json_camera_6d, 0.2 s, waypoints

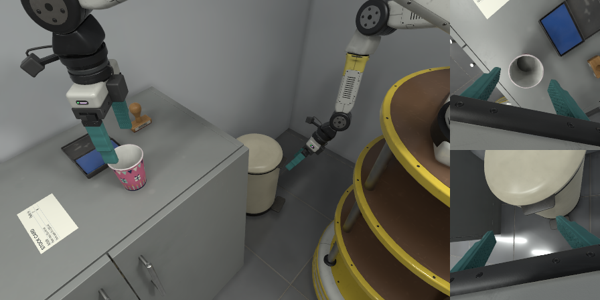R 291 46 1235, -53 61 58, 47 -35 81, 110. L -211 -21 574, 3 70 71, 4 -71 70, 87. Camera 1328, -2 -70 -71
{"right": {"position": [0.291, 0.046, 1.235], "rotation": [-0.701, -0.706, 0.101, 0.473, -0.355, 0.807], "gripper": 0.110}, "left": {"position": [-0.211, -0.021, 0.574], "rotation": [-0.999, -0.009, 0.047, 0.040, -0.712, 0.701], "gripper": 0.087}}

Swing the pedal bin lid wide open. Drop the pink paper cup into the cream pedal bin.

{"right": {"position": [0.291, 0.048, 1.236], "rotation": [-0.703, -0.704, 0.102, 0.479, -0.363, 0.800], "gripper": 0.110}, "left": {"position": [-0.210, -0.020, 0.575], "rotation": [-0.998, -0.017, 0.058, 0.052, -0.715, 0.698], "gripper": 0.087}}
